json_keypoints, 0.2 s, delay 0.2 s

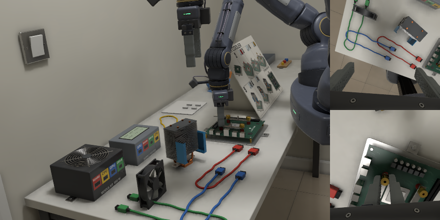R 411 -20 53, 0 0 -100, 14 -99 0, 14. L 443 303 342, 0 0 -100, 0 -100 0, 110. Base. Camera 320 1186 500, 22 -93 -31, -98 -20 -10
{"right": {"points": [411.1, -20.4, 172.6, 408.7, -3.3, 52.7, 413.5, -37.0, 52.6]}, "left": {"points": [443.7, 303.4, 462.3, 443.4, 238.4, 342.3, 443.4, 368.4, 342.3]}, "base": [0.0, 0.0, 0.000]}

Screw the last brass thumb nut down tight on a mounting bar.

{"right": {"points": [412.5, -19.9, 173.0, 423.0, -10.7, 53.0, 401.0, -29.9, 53.1]}, "left": {"points": [443.7, 303.1, 462.4, 443.5, 238.2, 342.4, 443.5, 368.2, 342.5]}, "base": [0.0, 0.1, 0.000]}
